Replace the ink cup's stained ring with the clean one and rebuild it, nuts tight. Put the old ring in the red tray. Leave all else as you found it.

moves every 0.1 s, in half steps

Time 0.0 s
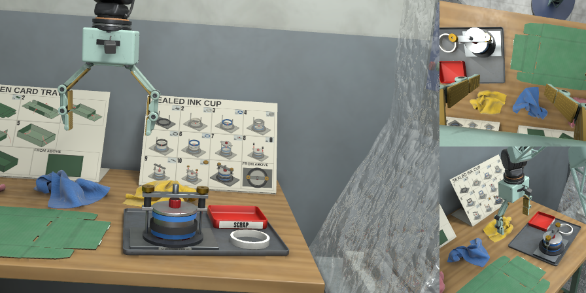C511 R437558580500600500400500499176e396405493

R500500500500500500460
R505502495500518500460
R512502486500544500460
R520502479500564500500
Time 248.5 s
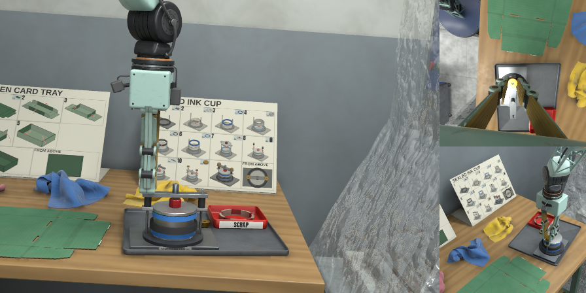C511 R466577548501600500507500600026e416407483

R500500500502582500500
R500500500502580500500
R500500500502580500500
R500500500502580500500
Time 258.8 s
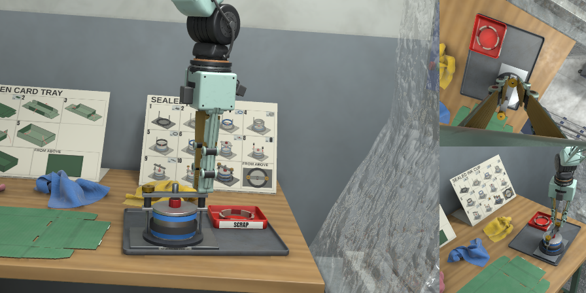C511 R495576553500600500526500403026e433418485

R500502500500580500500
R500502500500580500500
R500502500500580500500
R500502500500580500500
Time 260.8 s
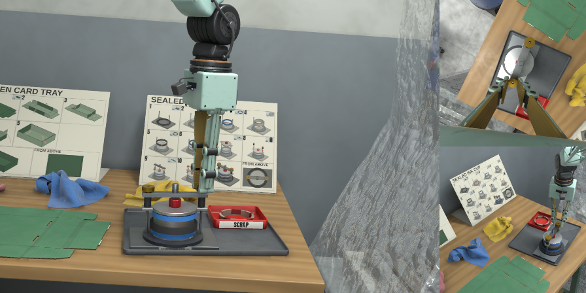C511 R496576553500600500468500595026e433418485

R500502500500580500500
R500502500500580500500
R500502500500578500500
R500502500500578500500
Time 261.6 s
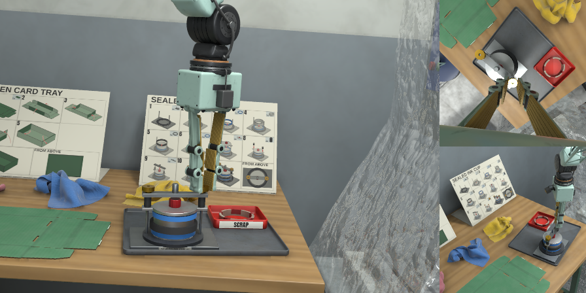C511 R496576553500600500574500568026e433419485

R500502500500580500500
R500502500500580500500
R500502500500580500500
R500502500500578500500
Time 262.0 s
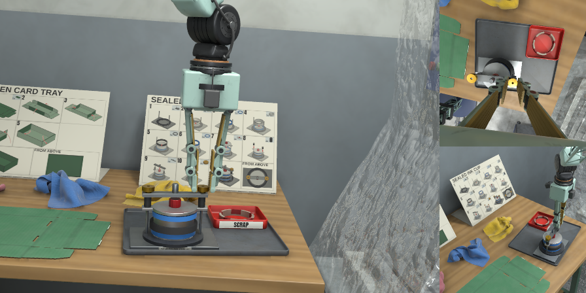C511 R496576553500600500600500505026e433419485

R500502500500578500500
R500502500500580500500
R500502500500570500510
R500502500500540500509
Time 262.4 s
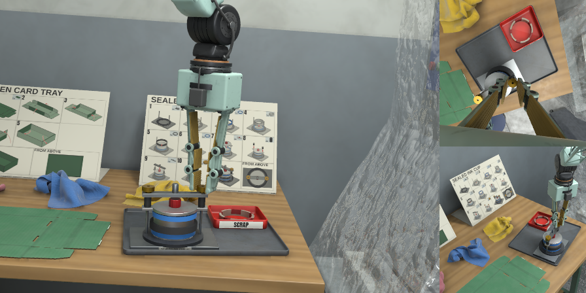C511 R496576553500600500588500452028e433419485

R500502500500514500500
hold
hold
hold
hold
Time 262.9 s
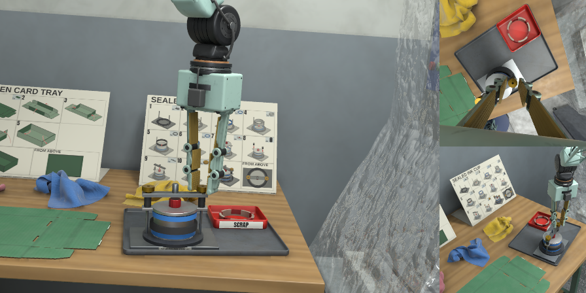C511 R496576553500600500587500450035e433419485

R500500500500466500500
R500500500500432500500
R500500500500422500500
R500500500500422500500
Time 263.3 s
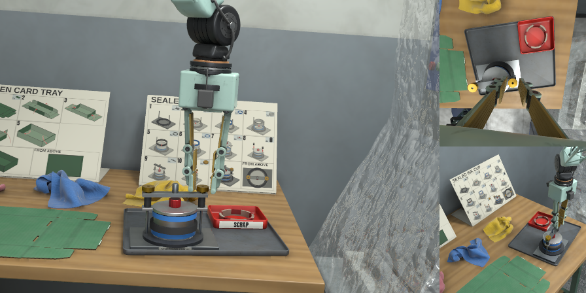C511 R496576553500600500600500496035e433419485

R500498500500420500500
R500498500500420500500
R500500500500422500500
R500502500500422500500
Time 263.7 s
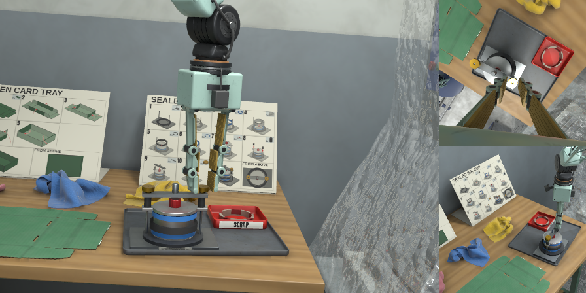C511 R496576553500600500584500554035e433419485

R500500500500422500500
R500498500500422500500
R500500500500422500500
R500500500500422500500
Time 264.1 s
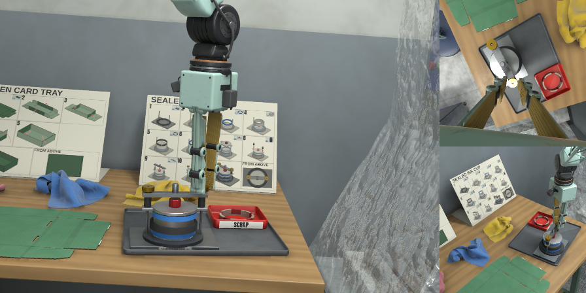C511 R495576553500600500538500592035e433418485

R500500500500422500500
R500500500500422500500
R500500500500422500500
R500500500500422500500
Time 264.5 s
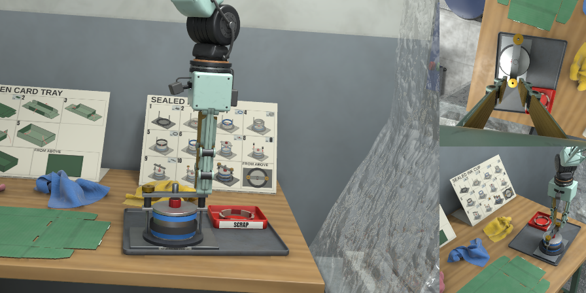C511 R496576553500600500486500599035e433418485

R500500500500420500500
R500500500500420500500
R500500500500422500500
R500500500500422500500
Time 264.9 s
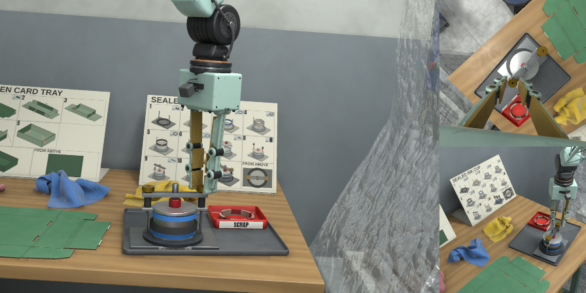C511 R495576553500600500426500567035e433418485

R500500500500422500500
R500500500500422500500
R500500500500422498500
R500500500500422498500
